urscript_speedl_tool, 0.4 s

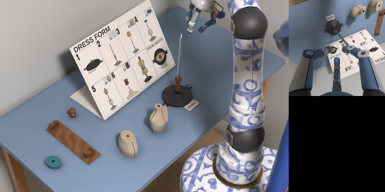R 176 973 1339, -25 97 -3, -97 -25 1, 32, tips 0 -24 147, 21 12 146, -20 12 146. Base. Camera 1288, 0 70 72, 100 0 0

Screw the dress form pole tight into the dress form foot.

speedl(in_tool([0.038, 0.103, -0.012, 0.53, 0.02, -0.58]), a=5)
rq_move(199)
set_thumb([0.000, 0.000, 0.000])
set_index([0.000, 0.000, 0.000])
set_middle([0.000, 0.000, 0.000])
set_base([0.000, 0.000, 0.000])
